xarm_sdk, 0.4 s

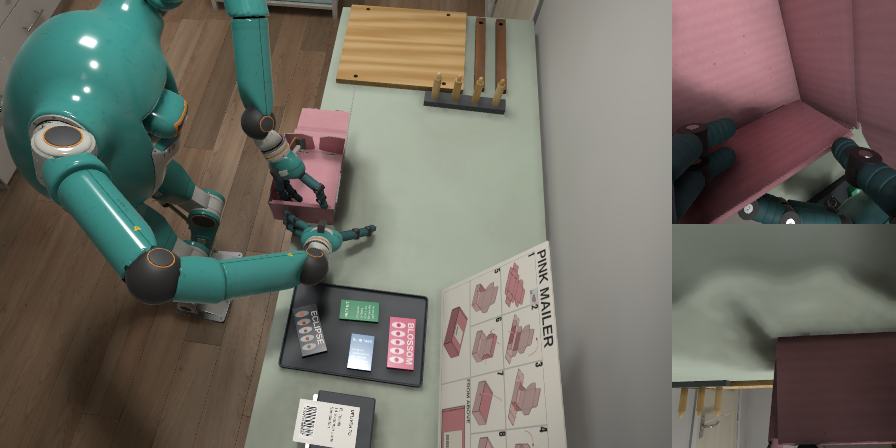R 544 -129 30, 1 81 -59, -100 0 -1, 126, tips 0 -101 126, 12 102 129, -12 102 128. L 491 -105 67, 42 -21 -88, 84 -28 47, 69, tips 0 44 145, 12 -42 146, -12 -43 146. Base. Camera 692 -752 1095, -11 50 -86, 99 16 -3
right.set_servo_cartesian([543.6, -129.2, 30.4, -179.2, 54.0, -89.4])
right.set_gripper_position(850)
right.move_thumb(0.0, -101.5, 125.7)
right.move_index(11.5, 102.1, 128.7)
right.move_middle(-11.5, 102.4, 128.4)
left.set_servo_cartesian([490.9, -105.2, 67.0, 151.9, 3.3, 69.7])
left.set_gripper_position(466)
left.move_thumb(0.0, 43.6, 145.3)
left.move_index(11.5, -42.2, 146.4)
left.move_middle(-11.5, -43.2, 146.3)
base.move(0.0, 0.0, 0.0)

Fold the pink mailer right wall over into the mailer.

right.set_servo_cartesian([543.8, -126.7, 30.1, -179.3, 54.0, -90.1])
right.move_thumb(0.0, -102.3, 126.2)
right.move_index(11.5, 102.4, 128.4)
right.move_middle(-11.5, 102.5, 128.2)
left.set_servo_cartesian([489.6, -106.1, 65.8, 153.1, 3.8, 70.3])
left.set_gripper_position(361)
left.move_thumb(0.0, 39.1, 145.7)
left.move_index(11.5, -42.5, 146.2)
left.move_middle(-11.5, -41.5, 146.1)
base.move(0.1, 0.0, 0.0)
